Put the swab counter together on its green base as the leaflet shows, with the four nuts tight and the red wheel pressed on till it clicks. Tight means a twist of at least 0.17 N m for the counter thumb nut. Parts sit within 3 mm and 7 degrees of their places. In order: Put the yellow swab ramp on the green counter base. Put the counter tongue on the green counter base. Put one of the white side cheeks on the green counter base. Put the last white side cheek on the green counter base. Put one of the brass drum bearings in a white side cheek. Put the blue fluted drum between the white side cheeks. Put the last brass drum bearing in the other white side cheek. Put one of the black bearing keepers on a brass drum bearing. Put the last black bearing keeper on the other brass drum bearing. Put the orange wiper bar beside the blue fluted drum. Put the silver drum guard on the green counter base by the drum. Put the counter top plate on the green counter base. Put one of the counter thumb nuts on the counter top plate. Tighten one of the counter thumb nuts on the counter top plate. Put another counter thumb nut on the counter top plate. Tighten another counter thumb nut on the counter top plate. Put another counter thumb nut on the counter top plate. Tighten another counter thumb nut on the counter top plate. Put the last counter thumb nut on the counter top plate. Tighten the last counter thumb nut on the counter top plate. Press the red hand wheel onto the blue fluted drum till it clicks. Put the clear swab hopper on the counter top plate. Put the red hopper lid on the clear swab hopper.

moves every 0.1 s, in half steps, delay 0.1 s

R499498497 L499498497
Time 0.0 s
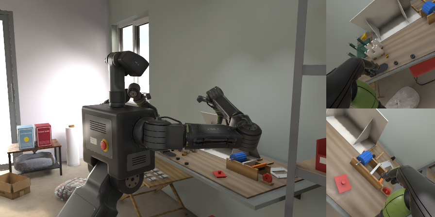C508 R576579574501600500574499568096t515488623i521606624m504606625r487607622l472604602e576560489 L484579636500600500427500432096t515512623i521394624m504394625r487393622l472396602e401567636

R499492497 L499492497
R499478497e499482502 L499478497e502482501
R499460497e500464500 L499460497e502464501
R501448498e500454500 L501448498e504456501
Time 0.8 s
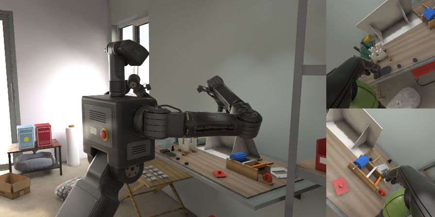C508 R576566574501600500574499568096t515488623i521606624m504606625r487607622l472604602e576549490 L484566636500600500427500432096t515512623i521394624m504394625r487393622l472396602e402557637

hold
hold
hold
hold
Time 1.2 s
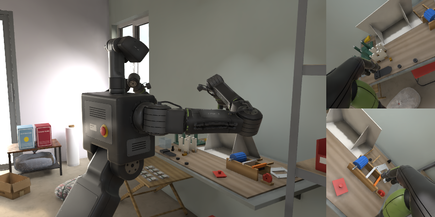C508 R576565574501600500574499568096t515488623i521606624m504606625r487607622l472604602e576547489 L484565636500600500427500432096t515512623i521394624m504394625r487393622l472396602e401554636

R499498497
R499508497e500510500 L499508497e502512501
R499524497e500528500 L499524497e502528501
R499540497e500544500 L499540497e504544501
R499550497e500552500 L501548498e502552501
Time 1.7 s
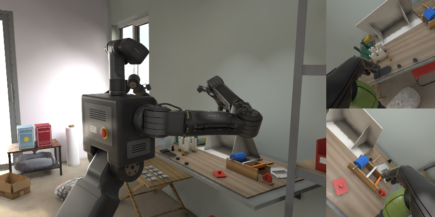C508 R576568574500600500574499568096t515488623i521606624m504606625r487607622l472604602e576549489 L484568636500600500427500432096t515512623i521394624m504394625r487393622l472396602e401556636

R499556497e501554498 L501556498e498554499
R501554498e501552498 L499554497e496550499
R499548497e500548500 L499546497e500548500
R499534497e499542502 L499534497e506544502
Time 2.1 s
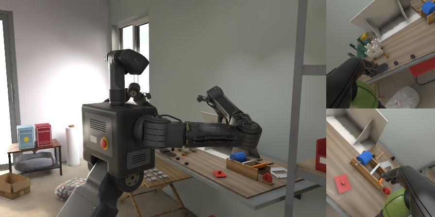C508 R576579574501600500574499568096t515488623i521606624m504606625r487607622l472604602e576560489 L484580636500600500427500432096t515512623i521394624m504394625r487393622l472396602e400567636

R499516497e501528504 L501518498e508530503
hold
L499496497
hold
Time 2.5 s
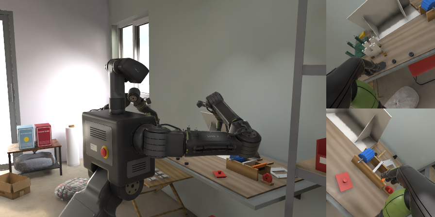C508 R576584574501600500574499568096t515488623i521606624m504606625r487607622l472604602e576567489 L484585636500600500427500432096t515512623i521394624m504394625r487393622l472396602e401574637

hold
L496500499
L482502504500498500500
L460504511500494500500
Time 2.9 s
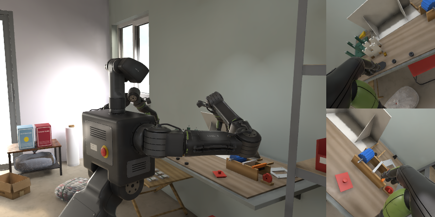C508 R576584574501600500574499568096t515488623i521606624m504606625r487607622l472604602e576566489 L483585636500600500427500432096t515512623i521394624m504394625r487393622l472396602e401573636

L429506519500490500500
R499498497 L405508527500486500500
L390510533500484500500
L385512535500484500500
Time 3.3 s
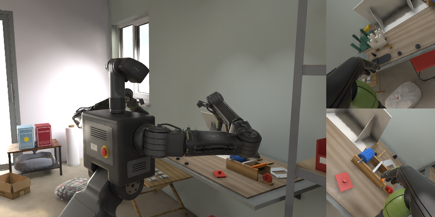C508 R576584574500600500574499568096t515488623i521606624m504606625r487607622l472604602e576566489 L470587641500600500431500427096t515512623i521394624m504394625r487393622l472396602e383568629

L385512535500484500500e386390374
L385510535501482498500e417416377
L385510537501482498500e438448388
L384510539500482500500e453462400
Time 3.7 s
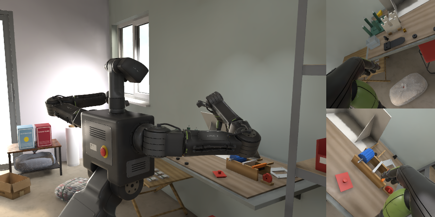C508 R576584574501600500574499568096t515488623i521606624m504606625r487607622l472604602e576566489 L445589649500600500440500420096t515512623i521394624m504394625r487393622l472396602e358548605

L384512539500482500500e467476416
L384512539500484500500
L385510537500484500500
L385510537500484500500
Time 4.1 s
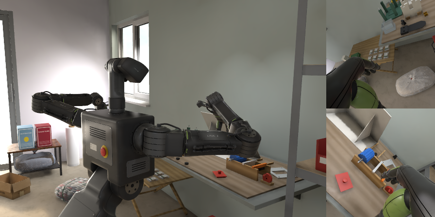C508 R576584574501600500574499568096t515488623i521606624m504606625r487607622l472604602e576566489 L419592658500600500451500413096t515512623i521394624m504394625r487393622l472396602e350542586

L385512537500482500500
L387512536500482500500
L397510533500484500500
L411508529500488500500
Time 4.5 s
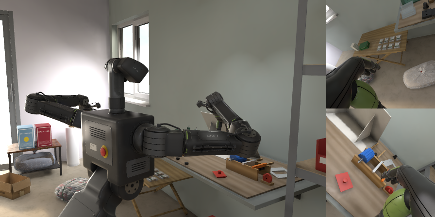C508 R576584574501600500574499568096t515488623i521606624m504606625r487607622l472604602e576566489 L394595666501600500463500407096t515512623i521394624m504394625r487393622l472396602e348543578

L434504523501490503500
L457502514501494503500
L481500506
hold
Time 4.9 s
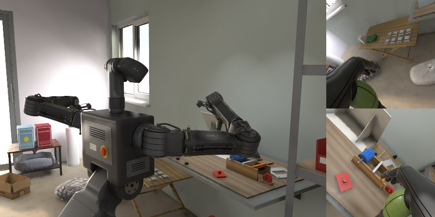C508 R576584574501600500574499568096t515488623i521606624m504606625r487607622l472604602e576566489 L379597671500600500470500405096t515512623i521394624m504394625r487393622l472396602e347545577

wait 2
L501498498
hold
L501496496
hold
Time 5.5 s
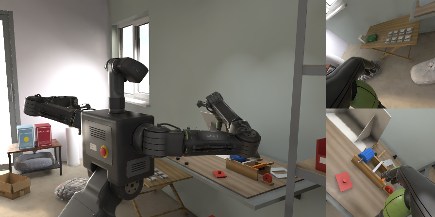C508 R576584574501600500574499568096t515488623i521606624m504606625r487607622l472604602e576566489 L378597671500600500470500405096t515512623i521394624m504394625r487393622l472396602e347545577

hold
hold
B502502497
B506507489
B513515477
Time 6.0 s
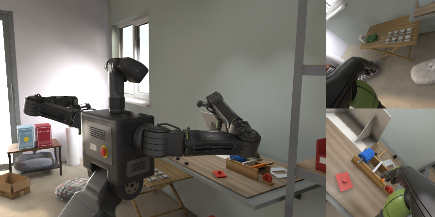C508 R576584574501600500574499568096t515488623i521606624m504606625r487607622l472604602e576566489 L378597671500600500470500405096t515512623i521394624m504394625r487393622l472396602e347545577

B520523465
B527530454
B533535444
B538540435
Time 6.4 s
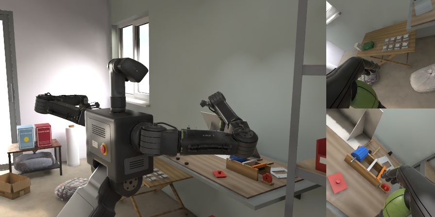C508 R581584573501600501580499560096t515488623i521606624m504606625r487607622l472604602e573566490 L394597689500600501461501408096t515512623i521394624m504394625r487393622l472396602e354545599

B541544429
B544546424
B546547422
B547548421
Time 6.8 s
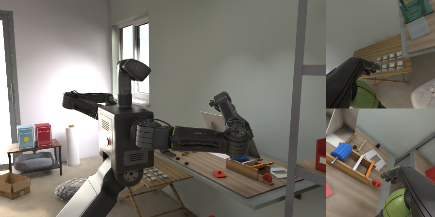C508 R591584571501600500591499542096t515488623i521606624m504606625r487607622l472604602e566566490 L432597723500600500443500418096t515512623i521394624m504394625r487393622l472396602e375545642

B545547424
B543545427
B540542432
B535537440
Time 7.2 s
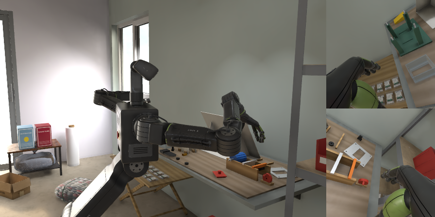C508 R603584566501600500598499521096t515488623i521606624m504606625r487607622l472604602e560566493 L483597750500600500425500433096t515512623i521394624m504394625r487393622l472396602e408545684

B529532449
B523526459
B517519471
B509510484
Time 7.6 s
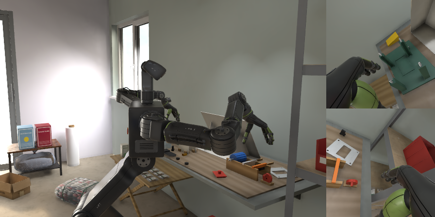C508 R611585561500600500600500505096t515488623i521606624m504606625r487607622l472604602e556567495 L521597762500600500416500446096t515512623i521394624m504394625r487393622l472396602e436544709

hold
hold
hold
hold
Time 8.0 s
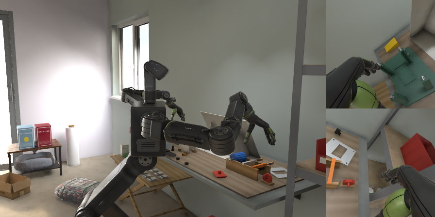C508 R611584559501600500600499502096t515488623i521606624m504606625r487607622l472604602e555566495 L527597762500600500414500448096t515512623i521394624m504394625r487393622l472396602e441544712

hold
hold
hold
hold
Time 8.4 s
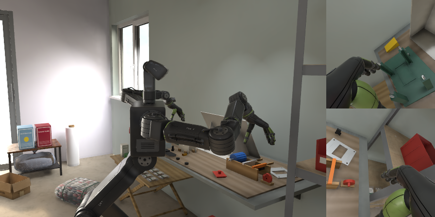C508 R611584560501600500600499502096t515488623i521606624m504606625r487607622l472604602e555566496 L527597763500600500414500448096t515512623i521394624m504394625r487393622l472396602e441545713

hold
hold
hold
Li501500500r500505501
Lm501500500r500528499l501515506
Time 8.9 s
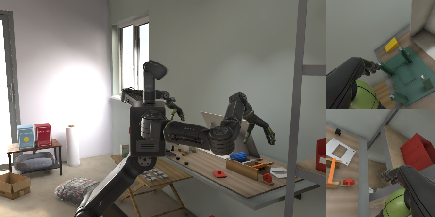C508 R611584559501600500600499502096t515488623i521606624m504606625r487607622l472604602e555566496 L527597763500600500414500448096t515512623i521394624m504394625r487393622l472396602e441545712

Li502500500m502500500r501560478l505546502
Lr502559452l507564478
Lr503536447l506548454
Lr502509466l503520458
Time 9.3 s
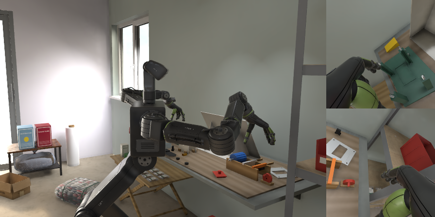C508 R611584559501600500600499502096t515488623i521606624m504606625r487607622l472604602e555566496 L527597763500600500414500448096t515512623i523395624m506394625r488451601l475441604e441545712

Ll500500478
Lr500499497l500499493
Lt500491501i501513501m500509500l501500497
Lt500488501i501515501m500512500r500500499
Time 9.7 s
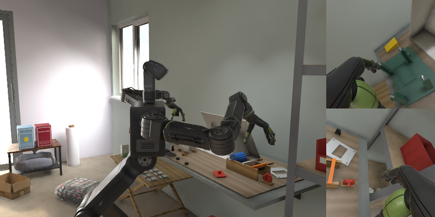C508 R611584559501600500600499502096t515488623i521606624m504606625r487607622l472604602e555566496 L527597763500600500414500448096t515512623i523394624m506394625r490460567l478461562e441545712

L498498499t500487501i500513500m500512500
Lt500488500i500511500m500512500
Lt500487500i500512500m500512500
Lt500487500i500512500m500512500
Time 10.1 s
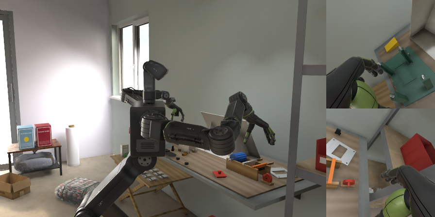C508 R611584559501600500600499502096t515488623i521606624m504606625r487607622l472604602e555566496 L527597763500600500414500448073t515498624i524411625m506408625r490460566l479461560e441545712

Lt500488500i500512500m500512500
Lt500489500i500510500m500512500
Lt500491500i500505500m500511500
L501498498t500501500i500501500m500502500
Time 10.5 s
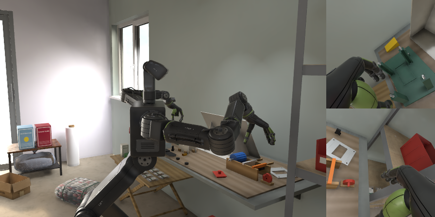C508 R611584559501600500600499502096t515488623i521606624m504606625r487607622l472604602e555566496 L527597763500600500414500448043t515483624i524427625m506423625r490460566l479461560e441545712

L497512501t501493499i499504499m500504499r500500499l500499498
L496534505498500499500t500499500i500499500m500499500r500499500l500500499
L494550506498498499500i500499500r500500501
L494560506r500500501l500500501
